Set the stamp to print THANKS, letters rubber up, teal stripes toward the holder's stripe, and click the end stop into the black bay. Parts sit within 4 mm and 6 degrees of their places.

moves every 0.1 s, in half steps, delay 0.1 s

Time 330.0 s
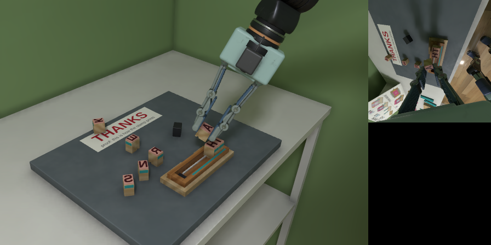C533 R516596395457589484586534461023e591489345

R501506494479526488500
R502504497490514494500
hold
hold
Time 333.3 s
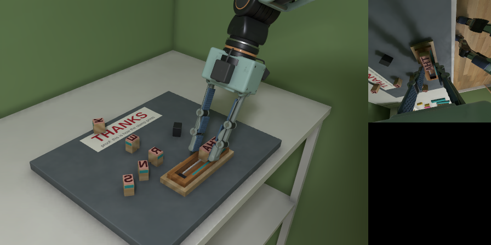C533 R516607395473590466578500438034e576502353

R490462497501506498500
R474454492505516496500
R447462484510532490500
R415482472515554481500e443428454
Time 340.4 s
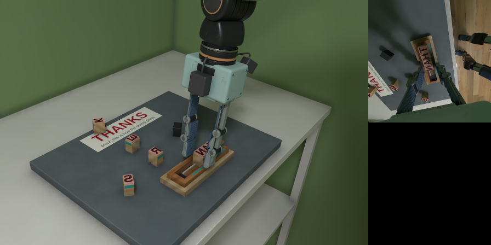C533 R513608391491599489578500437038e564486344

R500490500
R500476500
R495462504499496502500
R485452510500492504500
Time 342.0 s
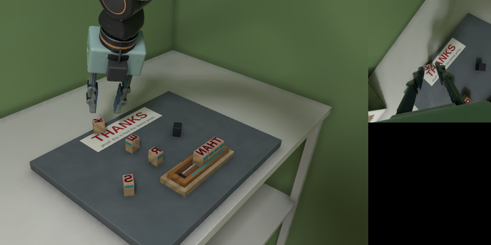C533 R462600418479590538595510529038e540496342

R481506512514494487500
hold
hold
hold
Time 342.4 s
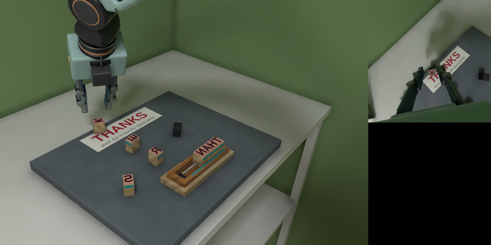C533 R458601420484588544594500534038e530500339

hold
R501516498
R504532498498498499500
R503538499
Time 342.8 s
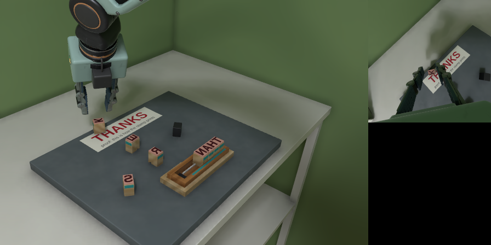C533 R459603420484588544594500534038e530500339

R500530500
R499522497
R498514499
R500506500
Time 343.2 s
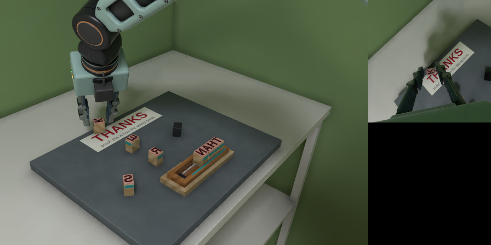C533 R459609420484589544594500535038e529504340

hold
hold
hold
R500502500500500500462
hold
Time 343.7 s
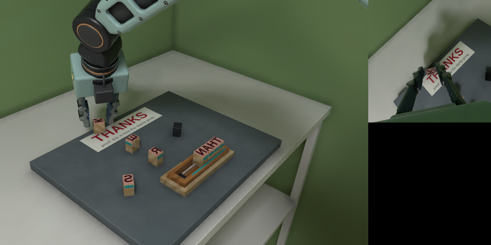C533 R459610420484589544594500535038e529504340

R500500500
hold
hold
hold
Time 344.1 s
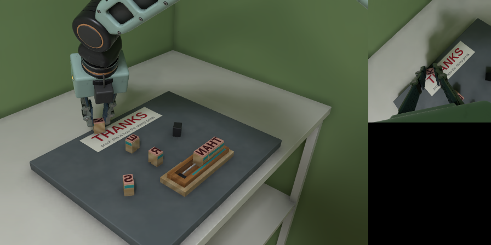C533 R459610420484588544594500535023e529504340

R500492500
R500480500
R504464498500496500500e521478503
R511452493500486500500
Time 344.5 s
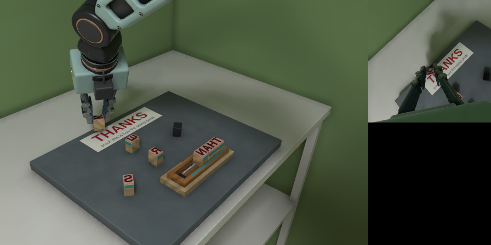C533 R459607420483588544594500535023e529503340

R527452485501470498500
R543458474502450497500
R560474463502432497500
R573486452503414495500
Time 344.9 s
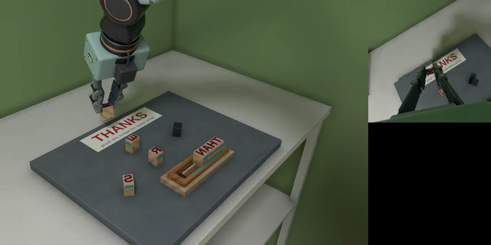C533 R466597415473588539580497561023e541492341

R579494446503406495500
R582496445505402496500e682546544
R584496446505400499500e679576538
R585496447506400501500e655592527
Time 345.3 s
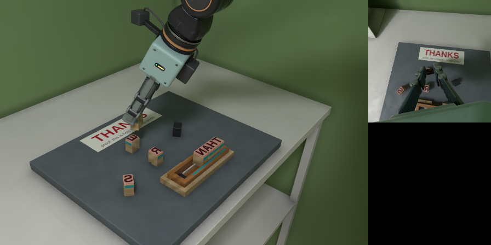C533 R486596402455588514513490599023e584496350

R584500446506402501500e623594515
R581504447506404501500
R573506452503412502500
R563506458502424504500
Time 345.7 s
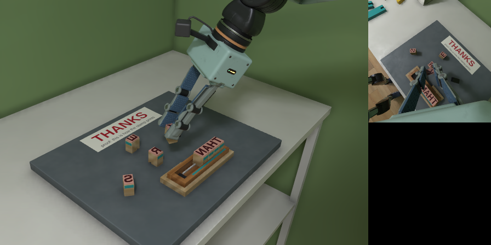C533 R501595392453587489452485587023e603509351

R548508468502442501500
R530508480500464500500
R516508488500480500500
hold
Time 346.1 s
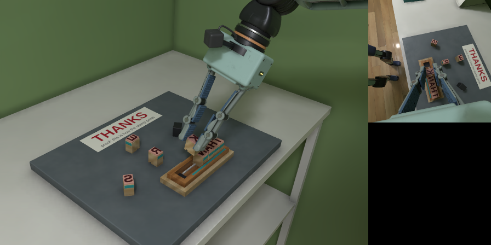C533 R510597386458587474424483563023e608517352

hold
hold
R500510500
R503520499497500501500
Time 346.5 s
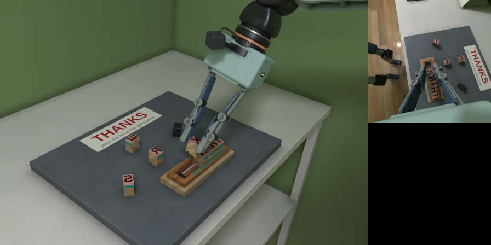C533 R511598386459587473423483562023e608518352

R504524500
R503524502500500500500
R501520503
R499516502
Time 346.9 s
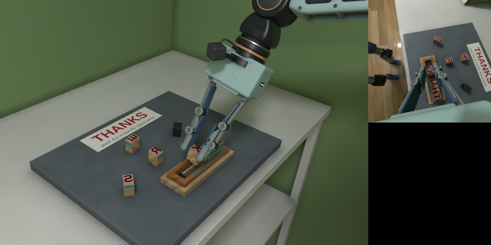C533 R511602386459587472423483562023e608521352

R500510500
R501508498e504510500
R504506498499500497500
R503504499498500496500
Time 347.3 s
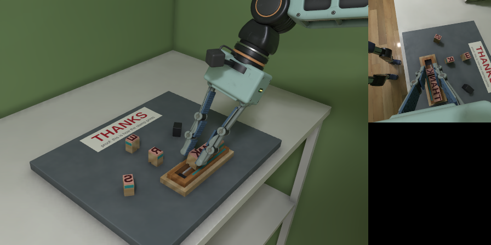C533 R511605386459587472423483562023e608523353

R501504503492500491500
R498508503487500483500
R499510506486500480500
R499508506490500485500
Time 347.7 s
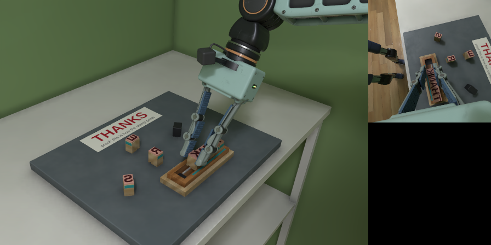C533 R511606387466588466422494563023e602523355

R501506505495500493500
R502506504
R502506501
R500506500
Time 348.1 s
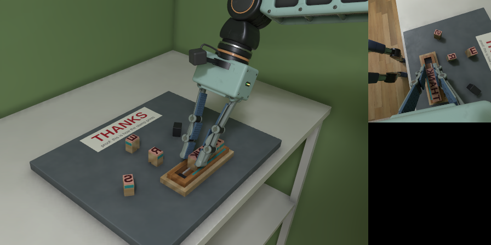C533 R511607388470588463422500563023e596524357

hold
hold
R500504500498500499515
hold
hold
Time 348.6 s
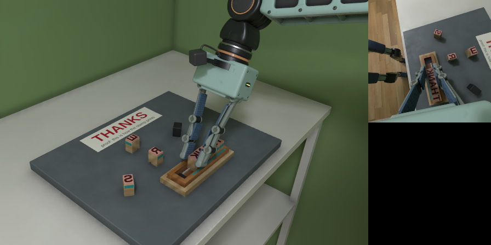C533 R511607388470588463422500563026e595524357

hold
R500490500
R500474500
R491462495502504501500
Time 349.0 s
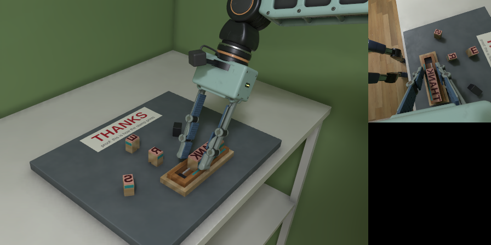C533 R511607388471588463422501563038e595524357

R476454489503514499500
R449462476502532497500e506460490
R414480460505554496500
R399498451505566496500
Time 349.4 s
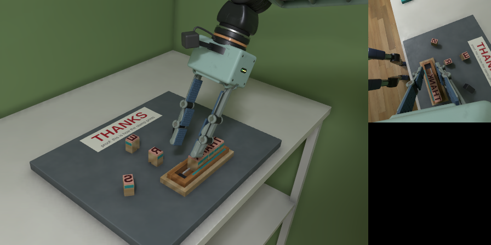C533 R505598385467589468431500572038e596516355

R396506448503568495500
R412512457502556497500
R441514471501538498500
R471510486500520500500
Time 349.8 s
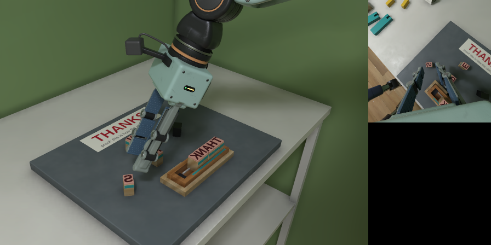C533 R484599375461591488471500596038e587501352

R489506496500508500500
hold
hold
hold
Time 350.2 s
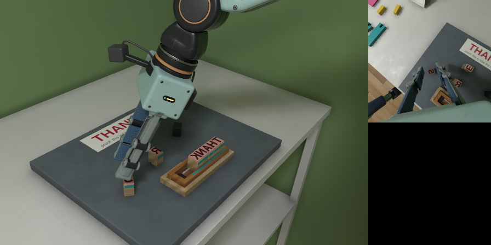C533 R480601373461591492480500598038e582498351

R503516499
R503532499e499520509
R502536501e497522510
R500530500500502500500e493516508
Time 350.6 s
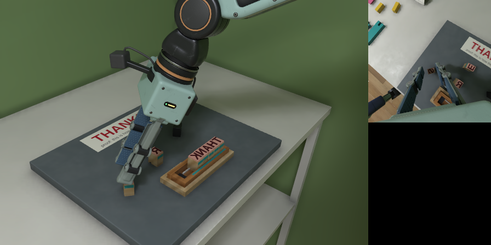C533 R481604373461591491479500598038e582500352

R500522500
R500514500
R500506500
hold
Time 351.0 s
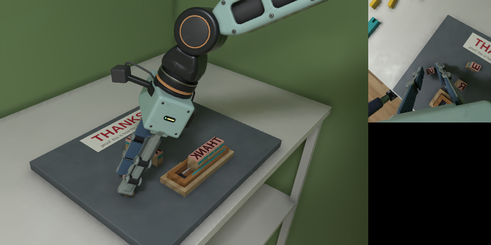C533 R481610373461591492480501598038e582503353

hold
R500500500500500500462
hold
hold
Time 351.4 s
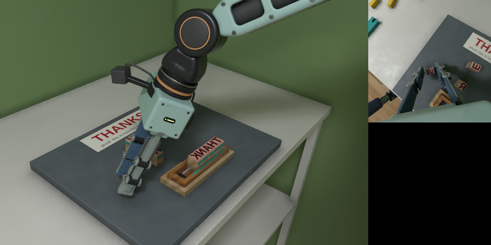C533 R481610373461591492480500598034e582503353

hold
hold
hold
R500494500
R500480500
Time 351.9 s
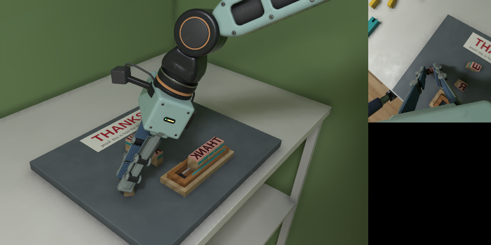C533 R481610373461591492480501598023e582503353

R508464502500494500500
R521452507503484499500
R546452517507468504500
R575460527512446507500
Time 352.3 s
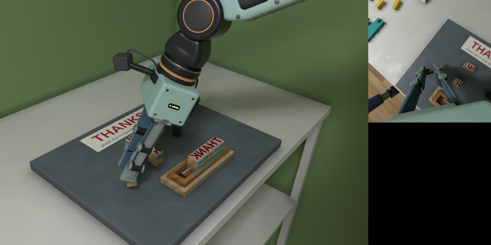C533 R484601374461592490472498596023e588501351

R592474532514434508500e590552501
R592488532513434510500e578560501
R575500527509446508500
R554508519507462504500
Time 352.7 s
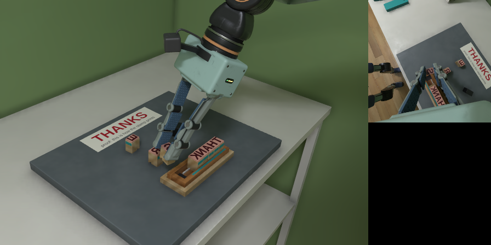C533 R503596381461590481432486572023e605511351

R527510509503478502500
R510506503
hold
hold
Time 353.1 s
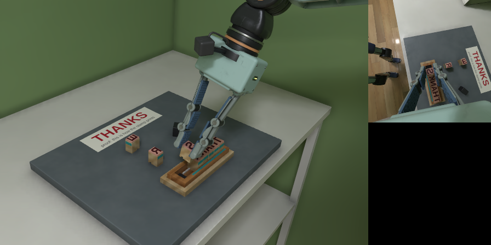C533 R508597382462590478423483562023e607514351

hold
R500508500
R502518501
R501524503
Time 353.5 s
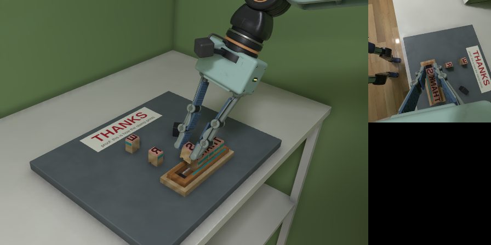C533 R508599382462590478423483562023e606514351

R501524503502500501500
R502520501
R503514499
R500510500
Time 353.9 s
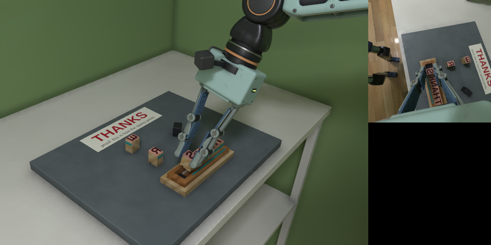C533 R509603383462590478423482562023e606516352

R500508500
R503506499499500497500
R503504499496500495500
R499504502491500488500
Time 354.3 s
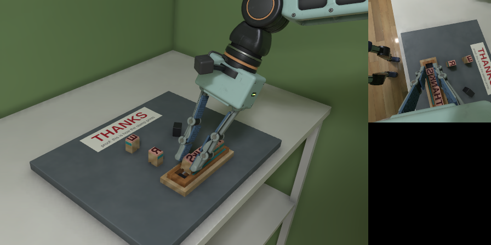C533 R509605383463590478423483562023e606517352

R498508503487500483500
R499510506487500483500
R500508507489500487500
R501506505
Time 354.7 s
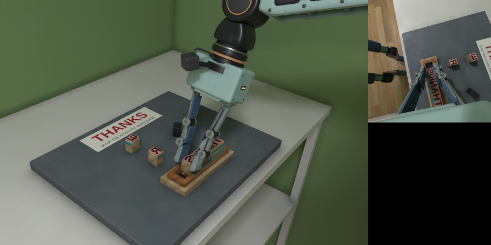C533 R508606384473591469422497563023e597518355

R501506503499500497500
R502506501
R502506501
hold
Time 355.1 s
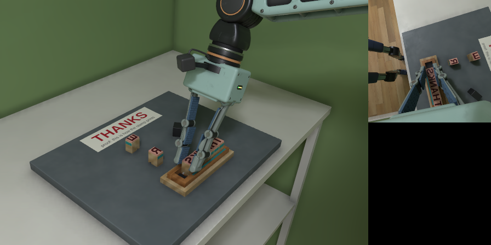C533 R508607384474591468422500563023e594519356

R502504501
hold
hold
R502504501500500500515
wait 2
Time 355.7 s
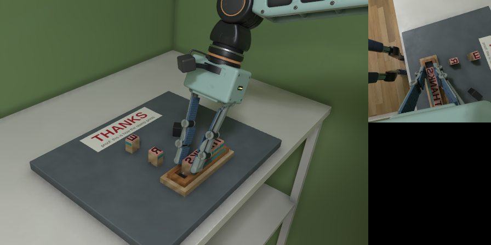C533 R508608385474591468422500563030e594519356

hold
R498490499
R498476499e504492498
R499462506500504500500e505486496
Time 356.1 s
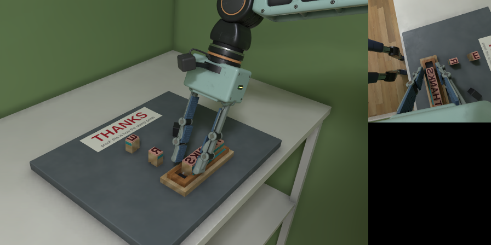C533 R508606384474591468422500563038e594519356

R497454517500514500500e503478495
R494460538500530500500e503480495
R489478563499550502500
R485496586498568503500
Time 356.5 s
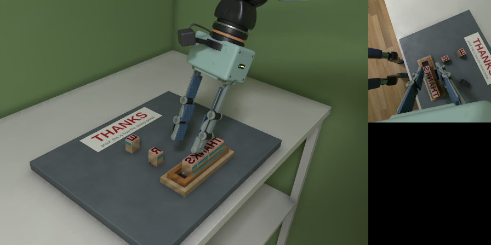C533 R507598391469591473434500575038e595515355

R483502603498580503500
R483504603500580504500
R486508593502572504500e488494500
R491512568502554504500
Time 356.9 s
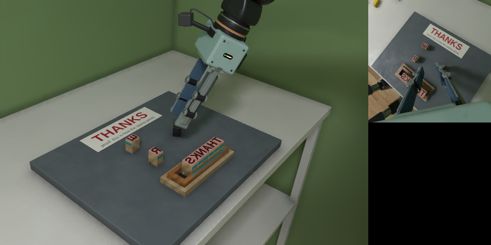C533 R503598412457590493486501599038e593514355

R493512544502536501500
R495510525502520501500
R497504510502508501500
hold
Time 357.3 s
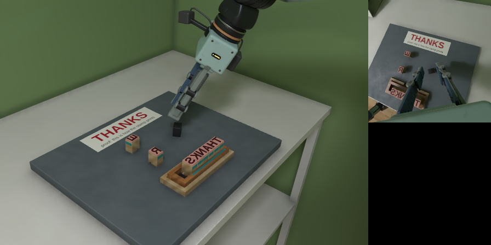C533 R502601421456590504510500600038e590513356

hold
R501518498
R501532498
R500536500
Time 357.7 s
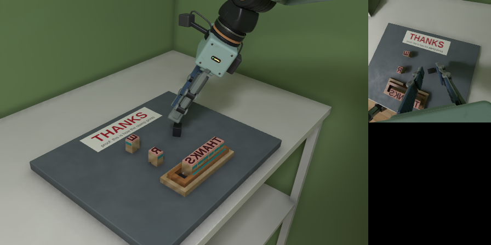C533 R502603421456590505510500599038e590514356

R500530500
R500522500
R500516500
R500508500
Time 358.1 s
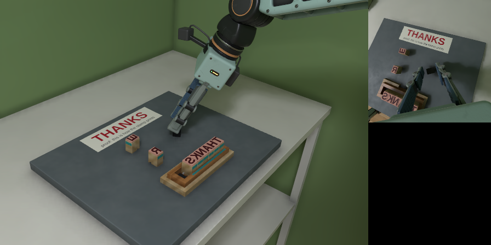C533 R502609421456590505510500600038e590518357

hold
hold
R500500500500500500462
hold
hold
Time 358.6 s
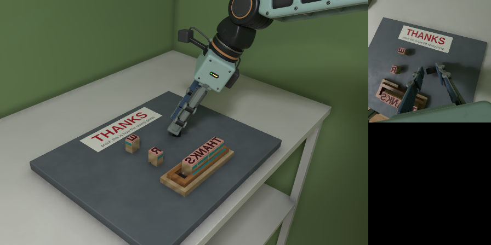C533 R502610421456590505510500599037e590518357

hold
hold
hold
R500498500
R500486500
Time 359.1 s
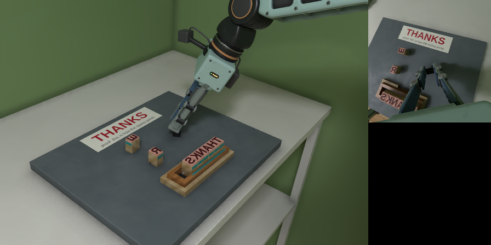C533 R502610421456590505510500599023e590518357

R501472498500498500500
R501458489500492500500
R501450478502484501500e517478491
R502454457504472500500e528480488
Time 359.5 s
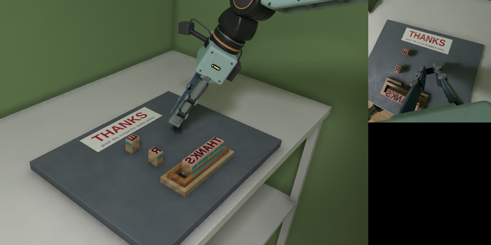C533 R502604420456590504507500600023e591515356

R506464437507458500500e535484488
R507480419508444502500
R506490404510434503500
R507498400510430503500
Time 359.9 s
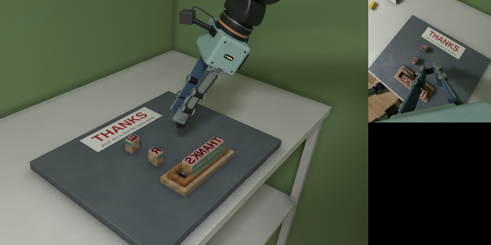C533 R503596407455589495477494597023e598511353

R507500403509432505500
R506504418506442506500
R504506433504454505500e516520500
R502508453503468502500e511518501
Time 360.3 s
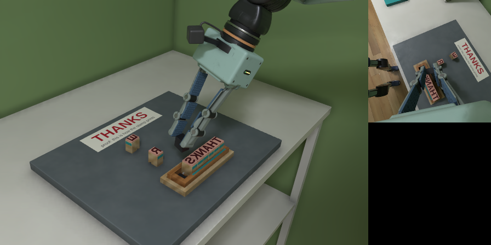C533 R505596386458589481435485574023e605512351

R502508471502480501500
R502506488500490500500
R499502497
hold
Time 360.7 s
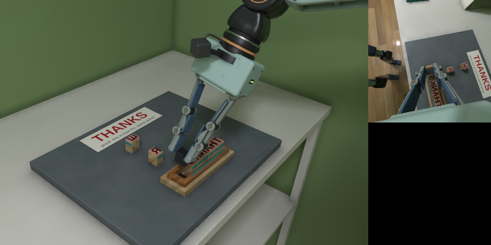C533 R506597379461589476423483562023e607514351

hold
R502510501499500502500
R502520504
R504524505
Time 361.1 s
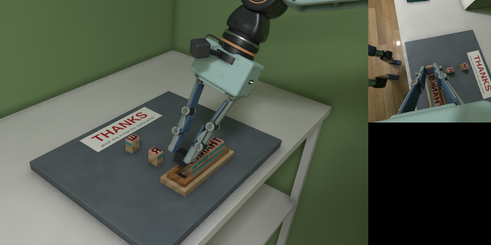C533 R506598379460589476423483561023e607515352

R504522505
R502518504
R501514503
R502512501
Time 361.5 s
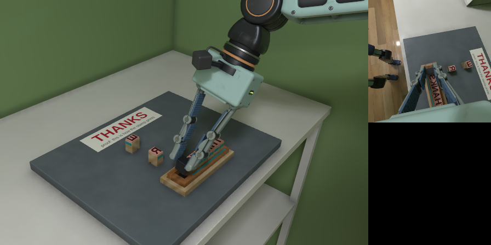C533 R506603380460588475423482562023e607518352

R502508501
R503504499498500499500
R502504497496500495500
R497506498493500489500
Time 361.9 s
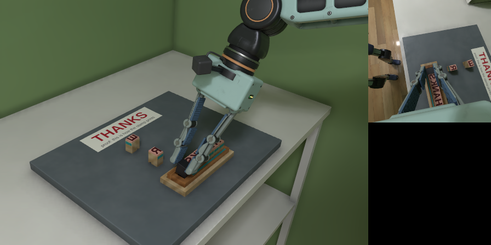C533 R507605380460588475423483562023e606519353

R494508499487500483500
R493508500487500483500
R494506499490500485500
R496508500493500492500
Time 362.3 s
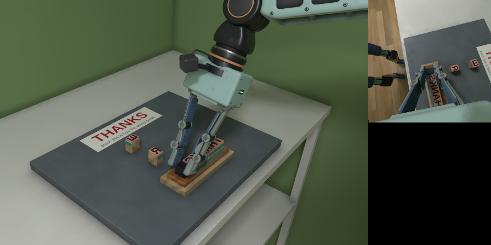C533 R505606380469589468422495562023e598519355

R500508500
R502506501
hold
hold
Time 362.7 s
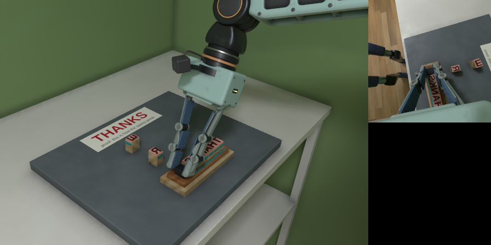C533 R505607380472589465422500562023e594520356

R500508500
R500512500
R501516498
R499520497
R499522497501500498500
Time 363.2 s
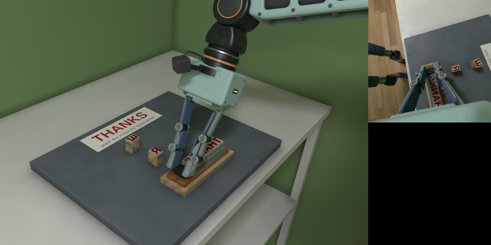C533 R505607380472589465422500562023e594520356

R499522497
hold
hold
R501514498
R502508501
